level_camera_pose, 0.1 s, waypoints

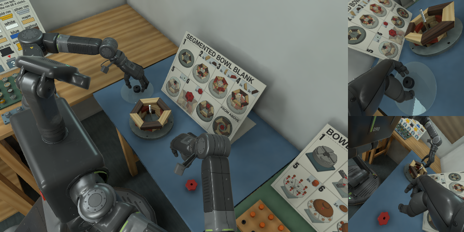R 19 794 432, 0 100 0, -65 0 76, 21, tips 15 22 125, 15 72 125, 7 44 74, -10 40 66, -22 39 59. L -183 901 868, -1 100 0, -97 -1 24, 48, tips 15 -15 125, 23 -78 126, 6 -78 125, -10 -40 66, -21 -39 59. Base. Camera 931, -1 79 61, 100 1 0
R505699358500600500435500576021t500500500i500500500m500500500r500500500l500500500 L454725467499600500403499524048t500500500i500500500m500500500r500500500l500500500 B500500500

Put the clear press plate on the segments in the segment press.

R505698358500600500435500576020t499501499 L454725467499600500403499525037t500495500i500506500m500505500l500500499
